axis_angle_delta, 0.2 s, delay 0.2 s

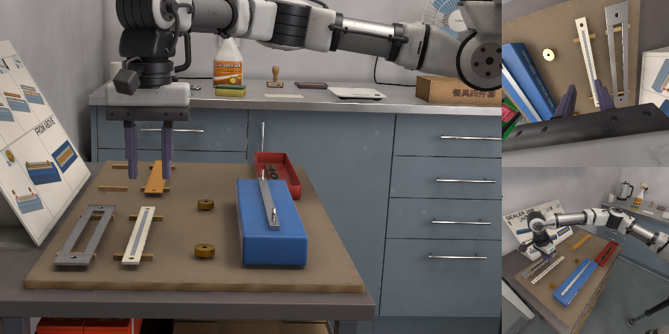R 693 422 117, -2 -1 -100, 95 31 -2, 35. Base. Camera 316 1295 349, 25 -94 -23, -96 -26 4

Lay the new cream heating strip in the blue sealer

position: 0.7 2.6 -1.2; rotation: 0.52 -0.85 0.06 0.5; gripper: 3.9
